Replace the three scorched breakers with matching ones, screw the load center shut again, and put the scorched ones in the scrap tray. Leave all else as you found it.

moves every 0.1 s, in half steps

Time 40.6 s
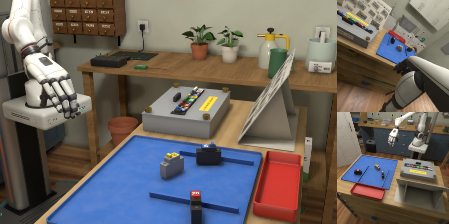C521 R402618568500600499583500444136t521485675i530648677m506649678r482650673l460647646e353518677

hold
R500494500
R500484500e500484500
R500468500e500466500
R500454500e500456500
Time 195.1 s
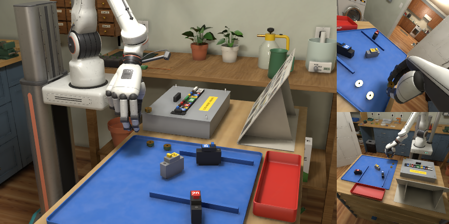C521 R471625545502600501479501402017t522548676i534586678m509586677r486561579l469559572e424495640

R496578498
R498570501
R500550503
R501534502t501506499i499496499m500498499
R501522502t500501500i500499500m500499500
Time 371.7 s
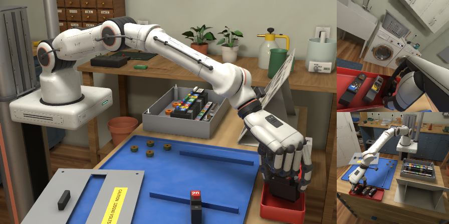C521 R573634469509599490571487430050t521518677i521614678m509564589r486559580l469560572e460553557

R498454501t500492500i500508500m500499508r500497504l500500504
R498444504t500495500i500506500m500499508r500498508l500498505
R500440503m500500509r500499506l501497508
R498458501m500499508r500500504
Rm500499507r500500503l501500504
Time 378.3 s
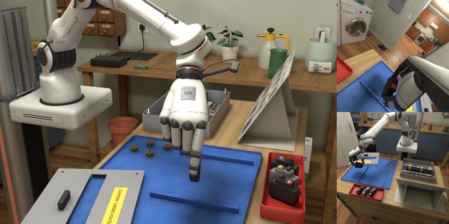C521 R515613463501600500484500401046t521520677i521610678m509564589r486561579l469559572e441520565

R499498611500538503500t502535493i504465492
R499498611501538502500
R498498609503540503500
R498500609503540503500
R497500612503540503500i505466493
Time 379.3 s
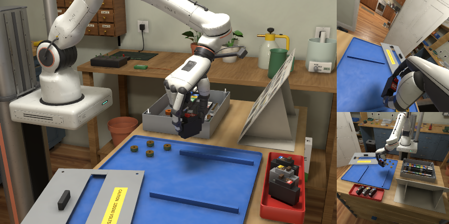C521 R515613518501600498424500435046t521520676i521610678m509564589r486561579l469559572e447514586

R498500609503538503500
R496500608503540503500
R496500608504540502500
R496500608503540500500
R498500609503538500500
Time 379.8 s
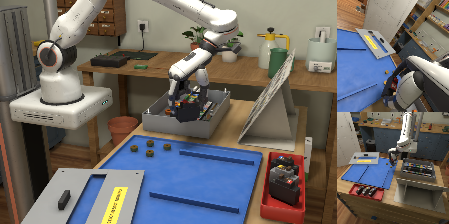C521 R514613550500600498405500470046t521520676i522610678m509564589r486561579l469559572e450514593

R496500608504538502500
R496500608504540502500
R496500608503540500500
R496498608503540500500
R496498608503538500500t504536493
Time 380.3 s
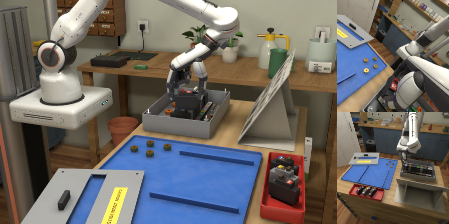C521 R514613580500600498400500506046t521520676i522610678m509564589r486561579l469559572e452514600

R497498602503538500500
R496498595504536499500
R496498574504526499500
R496498548504518499500
R498498523
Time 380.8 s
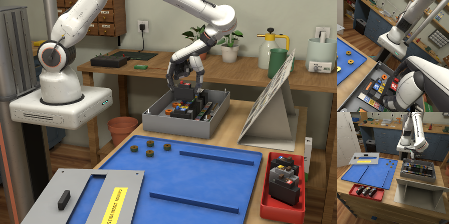C521 R514613602499600499406500533046t522520677i522610678m509564589r486561579l469559572e451512605

hold
R497498500
hold
hold
hold
R497498497
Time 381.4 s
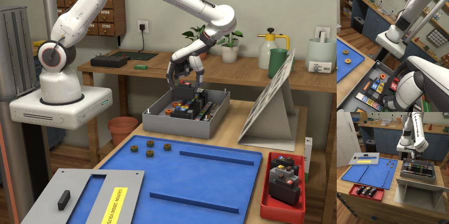C521 R514613603500600500406500534046t522520677i522610678m509564589r486561579l469559572e451512604

hold
R497498497
hold
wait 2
B500504500
B500515500
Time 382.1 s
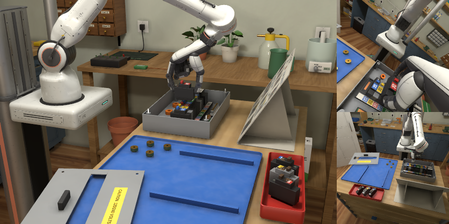C521 R514613602500600500406500534046t522520677i522610678m509564589r486561579l469559572e451512605

B500530500
B499543499
B499552499
R497498503497500500500 B499556499
B499556499
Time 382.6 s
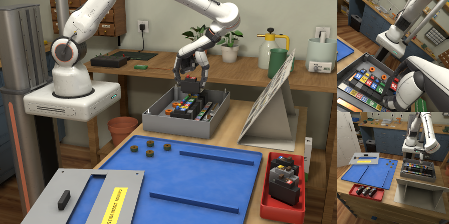C521 R522613624500600500406500534046t522520677i522610678m509564589r486561579l469559572e458512626

B499550499
B500539500
B500526500
hold
hold
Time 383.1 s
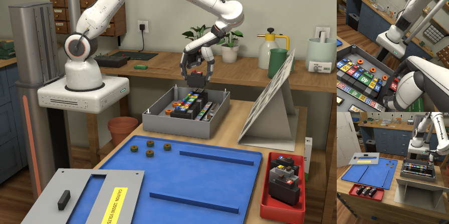C521 R528613642500600499406500534046t522520677i522610678m509564589r486561579l469559572e464512644

hold
hold
hold
R498498501
hold
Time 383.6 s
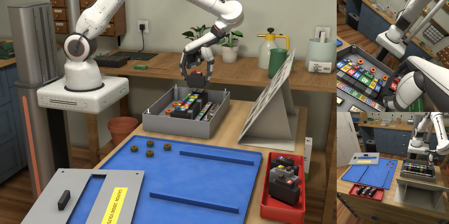C521 R528613641500600500406500534046t522520677i522610678m509564589r486561579l469559572e464512643

hold
R494506500
R494512500
R494508500502500499500
R496502498
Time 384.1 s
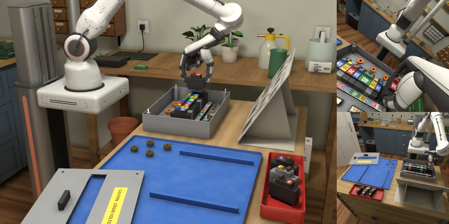C521 R527616641500600500406500534046t522520677i522610678m509564589r486561579l469559572e465512643

hold
hold
hold
R499508498497500500500
R499516498496500501500
R498518501493500504500
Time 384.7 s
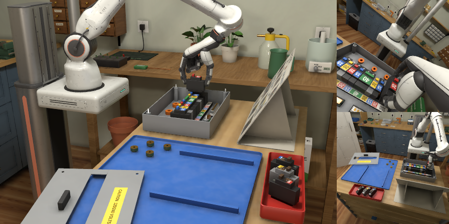C521 R527618641500600499406500534046t522520677i522610678m509564589r486561579l469559572e465513644

R500514503490500503500
R500512506487498503500
R498508504485498504500
R500506503485500504500
R500504503487500503500
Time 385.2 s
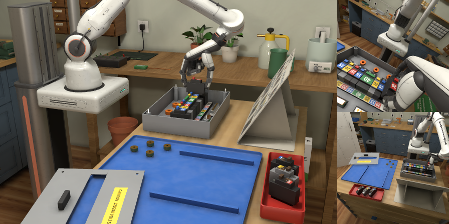C521 R527621641495599487406500534046t522520677i522610678m509564589r486561579l469559572e469516647

R500504503491500502500
R497502503496500501500
R497500503
R498500504
R501500504500500500500
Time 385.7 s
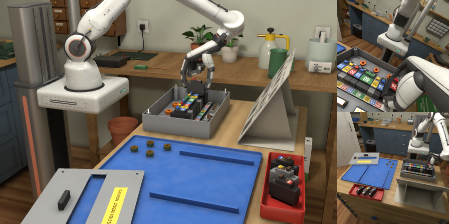C521 R528622642494598482406501534046t522520677i522610678m509564589r486561579l469559572e470517648

hold
R497500500502500499500
R495502497506500498500
R495502494512500495500
R494502492515500493500
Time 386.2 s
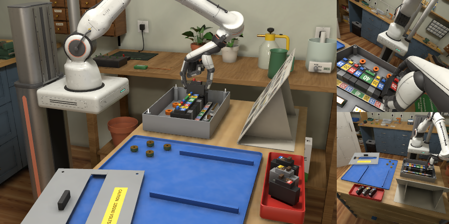C521 R528623642496599487406501534046t522520677i522610678m509564589r486561579l469559572e470517647

R492502491515500490500
R491502489515500487500
hold
R495496497502500496500
R497498500
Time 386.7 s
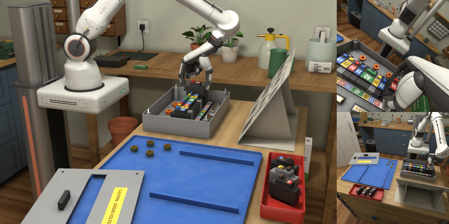C521 R527624641503600495406505534046t522520677i522610678m509564589r486561579l469559572e465513644

hold
hold
R496502498503500497500
R493508495508500494500
R495512494
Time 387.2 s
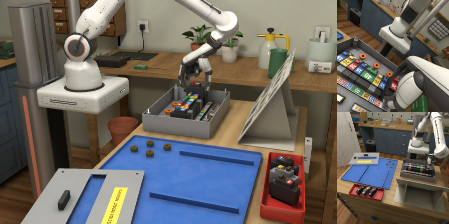C521 R527626641506600498406506534046t522520677i522610678m509564589r486561579l469559572e464512644

R496510495505500496500
R497506497
hold
hold
R499508498
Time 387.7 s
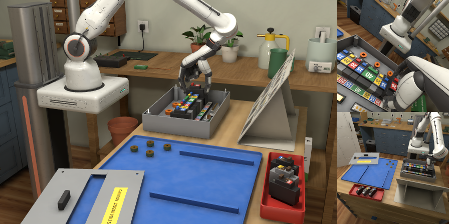C521 R527627641507600499406507534046t522520677i522610678m509564589r486561579l469559572e464512643

R499518498
R499522498
R497520500
R496516498
R496512498
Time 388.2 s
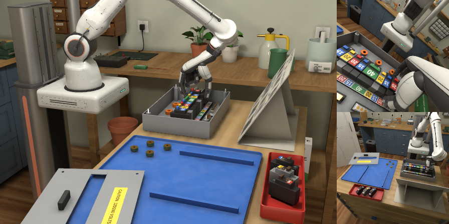C521 R527633640507600499406506534046t522520677i522610678m509564589r486561579l469559572e467514643

R496506498
R493502501
R493500501
R493500501
R499502498501500504500
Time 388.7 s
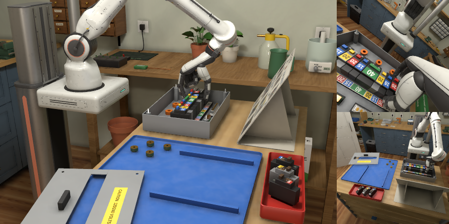C521 R526634641507600499406506534046t522520677i522610678m509564589r486561579l469559572e467514643

R502504496504500507500
R503508497504500507500
R503506497502500506500
hold
hold
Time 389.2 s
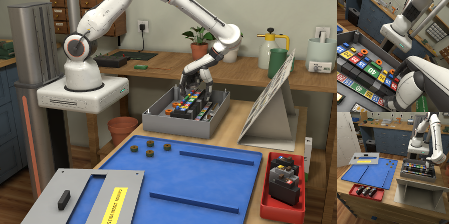C521 R527636641501600502406500534046t522520677i521610678m509564589r486561579l469559572e471518642

hold
R499506498
R499512498
R499518498
R499524498
R499524498t503538492i504462491
Rt503540491i505459490
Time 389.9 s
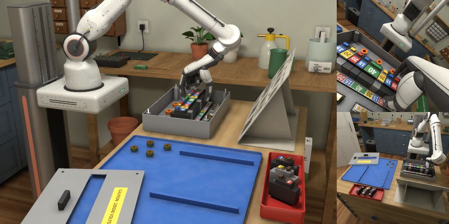C521 R527636641502600502406501535045t522521676i522611678m509564589r486561579l469559572e471519642

Rt503542491i505458490
hold
R497522497t503541491
R497514497
R499506498t503540491i504459490
R499498498
R499492498t503539492i504461491
hold
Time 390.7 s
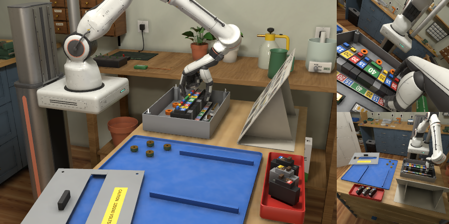C521 R527636641501600502406500534046t521521676i521611678m509564589r486561579l469559572e471519642

Rt502537493i504463492
Rt502535493i504465492
Rt502533494i504466493
Rt502524497i503474496
R499496498t500508499i500491499
R499498498t500499500i499500500
R499500498i500501500
R497498500t500498500i500501500
R497496500t500498500i500501500
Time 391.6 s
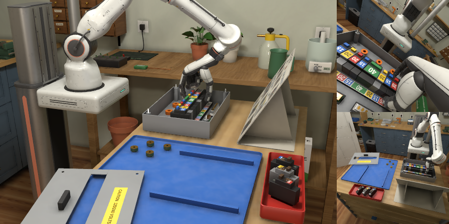C521 R527636641501600502406501534049t521519677i521614678m509564589r486561579l469559572e471518642

R497490500t500494500i500505500m500499503r500499502l500499502
R497472500t500490500i500511500m500499508l500500504
R497454500t500492500m500499508r500497508l500498505
R497440500i500504500m500500509r500498505l501497508
R497434500t500499500m500499508r500498509
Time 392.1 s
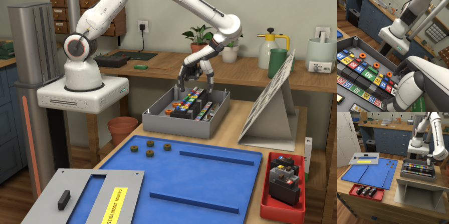C521 R527625641502600502406501534063t521509677i521624678m509563599r486558586l469556580e467515642

R499436498m500499507r500499507l501500504
R499448498t500501500r500499506l501500502
R499472498m500500502l501500502
R497490500
Rr500500501l501499502
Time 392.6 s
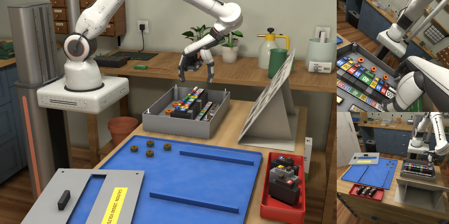C521 R527616641502600502406501534062t521510677i521624678m509562605r486557593l470556584e464512643

hold
hold
Rt500497500i502503500m500500506
Rt500490501i505512501m499502529
Rt500481500i508516501m498532559
Rt500479499i508515500m499576563
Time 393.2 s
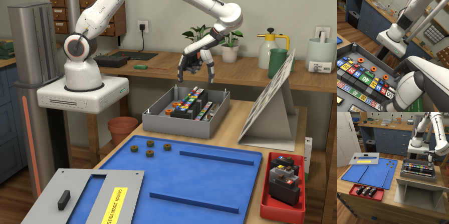C521 R527616641501600502406501534080t521499677i526636679m507566638r486557594l470555585e464512643

Rt500485498i508513498m501574541
Rm502550514
Rm502523500
hold
R498498494t500502501i500496501m500499499
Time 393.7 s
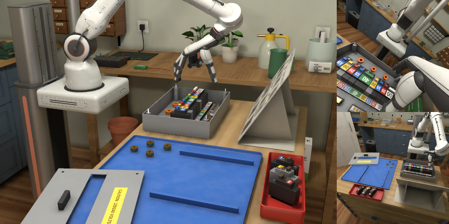C521 R527616641501600502406501534136t521485675i534648677m509647678r486557594l470555585e464512643

R495498478t500508502i500490501m500489500
R491498455500498497500t500511501i500487500m500488500
R485498426499498496500t500513501i500489500m500488500
R479498405499496496500i500490500m500488500
R476500394499496496500i500488500m500488500
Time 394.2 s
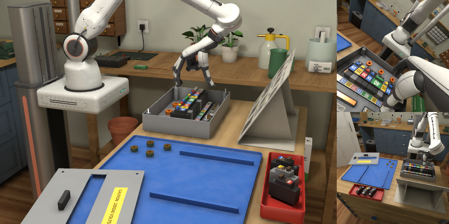C521 R525616626504600501405503533111t521499678i534632678m509630678r486557594l470555585e462511638

R473498391496496495500i500489500m500488500
R469498392496496495500t500501498i500489500m500488500
R466498395496496495500t500508499i500488500m500488500
R463500395496496495500t500510500i500489500m500488500
R459498396496496495500t500511500i500488500m500488500
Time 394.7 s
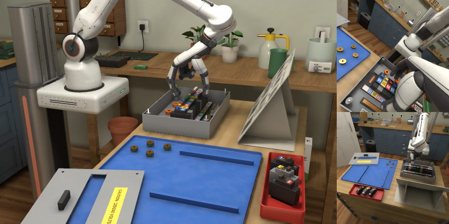C521 R517616597509600500405508529083t521507677i534612678m509611678r486557594l470555585e457509628

R456498398496496495500t500511500i500488500m500488500
R454498400495496497500t500511500i500487500m500488500
R450500401495496497500t500511500i500487500m500488500
R446500402496496495500t500511500i500488500m500489500
R443498404496496495500t500512500i500494500m500494500
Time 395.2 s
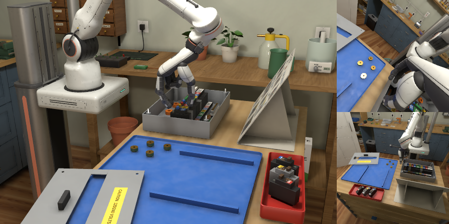C521 R505616569513599499404513525048t521524677i534593678m509592678r486557594l470555585e450508620

R441498406496496495500t500512500i500496500m500497500
R438498408496496495500t500513500
R436498410497496497500t500513500
R434498409497496497500t501509498i499495498m500495498r500500498l500501499
R432498411496496495500t500502500i500500499m500500499r500500499l500501500
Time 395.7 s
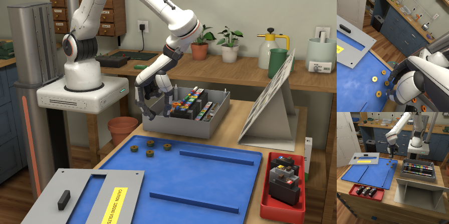C521 R490616546517598499404517521027t521541677i534589678m509589678r486557594l470555585e443508611

R433498412496496495500t500501500i500501500m500501500r499500500
R435498414495496497500r500500501l500500501
R433500412495496497500
R433498412496496495500
R434498409496496495500
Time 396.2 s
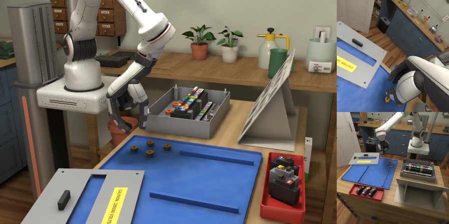C521 R472616521522598498404522517025t522543677i534589678m509589678r486557594l469556585e437511602

R435498411496496495500
R433498412496496495500
R433498412496496495500
R433500412496496495500
R435500411496496495500
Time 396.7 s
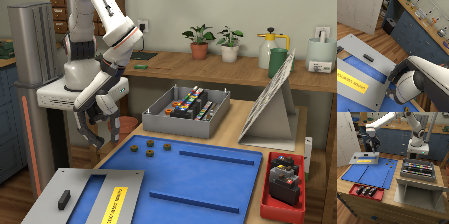C521 R453616494527596498404527512025t522543677i533589678m509589678r486557594l469556585e431518589

R435498411496496495500
R436498412496498495500
R435500411496498495500
R439508416496496495500
R452532434496496495500
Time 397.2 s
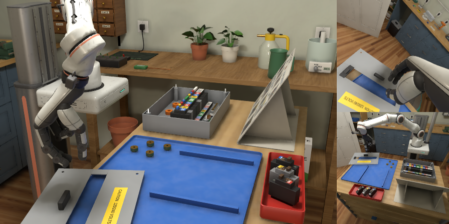C521 R437616472530595499405530510025t522543677i533589678m509589678r486557594l469556585e424536574

R468556456496498495500
R486560480
R498544494
R503522500
hold
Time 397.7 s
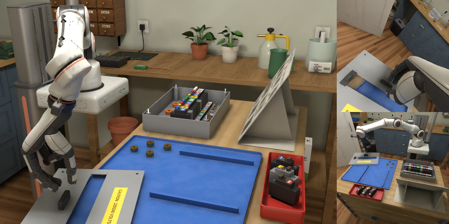C521 R431629464533594498406533508025t522543677i533589678m509589678r486557594l469556585e422545569

R500500503
hold
hold
hold
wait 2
R501496504
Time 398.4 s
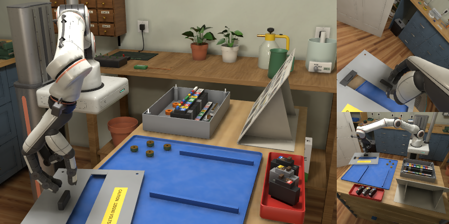C521 R431630464533595498406533508025t522543677i533589678m509589678r486557594l469556585e423544569

R502496506
hold
hold
hold
R497514497
R495532494497500500500
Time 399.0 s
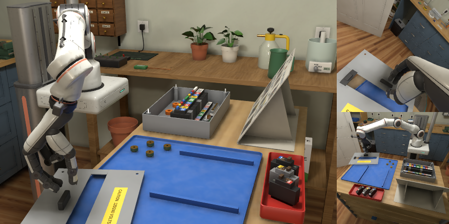C521 R431630464533595497406533508025t522543677i533589678m509589678r486557594l469556585e423545569

R496542495
R499538498
R500530500
R500522503
R498510504
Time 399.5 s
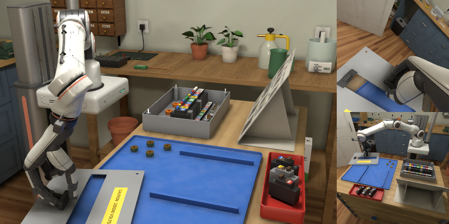C521 R431640462533594496406533507024t522543677i533587677m509589678r486557594l469556585e423548567

hold
Ri501503501
Rt500503500i501500501m500498500
R503506503t500505499i500501500l501500499
Rt501519495i499494498m500492497r500501497l501500497
R503506503t503531489i498488496m499486494r500500496l501500496
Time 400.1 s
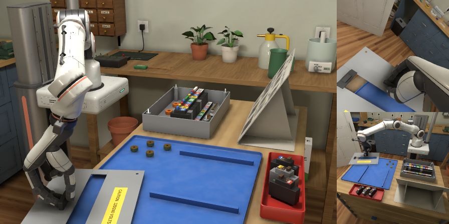C521 R431640462532595496406533507012t522551675i533584676m509585677r486557592l470556583e423548567

Rt504534486i498485495m499484493r500500496
R501504504t503527489i498487496m499488495r500500496l501501496
Rt504532486i498484494m499485493r500500496
Rt504536484i497483494m499483493r500500496l501501497
Rt504538483i497481493m499482492r500501496l500501497
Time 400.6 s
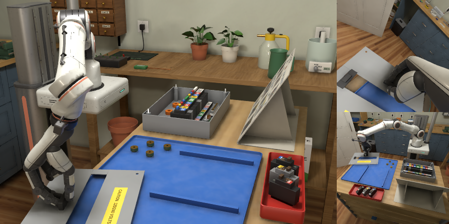C521 R431640462532595496406532507010t522552675i533583676m508584676r486557586l470557578e423548567

Rr499501496l500501497
Rr499501496l500501497
Rr499501496l500501497
hold
R501502504r500502498l500501498
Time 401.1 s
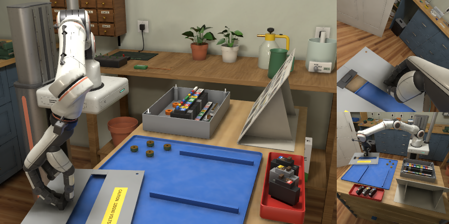C521 R431640462532595496406532507010t522552675i533583676m508584677r486559581l469559573e423548567

R501498504
R500490503
R500482503r499502499
R498470501
R497458500
R498454501
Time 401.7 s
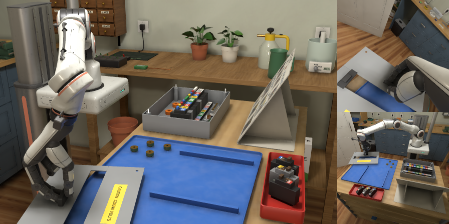C521 R431637462532595497405532507010t522552675i533583677m508584677r485561580l469560572e423547568

R497444503
R497432503
R498428501
R500434503
R498444501
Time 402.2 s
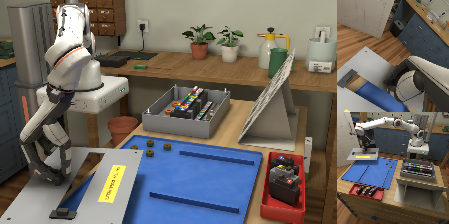C521 R431621462531595496405532507010t522552675i533583677m508584677r485561580l469560572e423544569

R498454501
R497472503
R498486504
hold
hold
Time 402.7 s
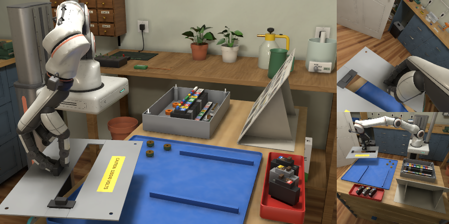C521 R430615462532595497405532507010t522552675i533583677m508584677r485561580l469560572e422543569

R500492503499500496500
hold
hold
R497494503
hold
hold
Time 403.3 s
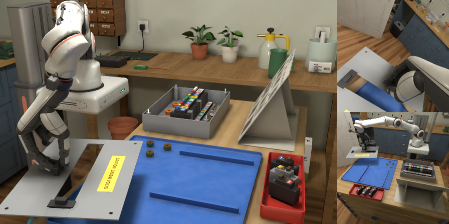C521 R430615462532595496406532507010t522552675i533583677m508584677r485561580l469560572e422543569

R506486519
R514480535499502496500
R525480557
R531488573499504498500
R538494588
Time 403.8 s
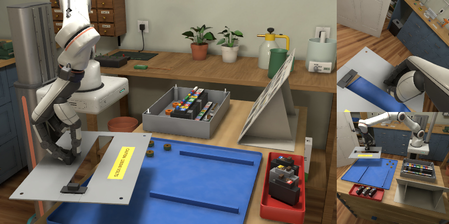C521 R436613473533594495406533509010t522552675i533583677m508584677r485561580l469560572e423528579

R541494591502504499500
R539492593503504497500
R539492590502504499500
R541492591502504499500
R541494591503504497500
